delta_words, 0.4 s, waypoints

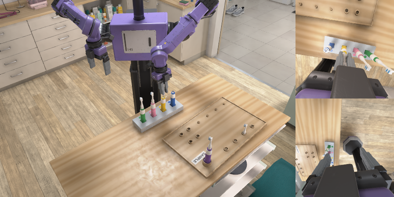R -261 639 972, 0 100 0, -79 0 61, 94. L 45 827 1013, 10 99 -14, -80 0 -60, 14. Base. Camera 1004, -3 65 76, 100 5 0

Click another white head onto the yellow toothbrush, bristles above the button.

R right 0 L left 1 down 3 away 1 tipaway 0 close 14 B500500500
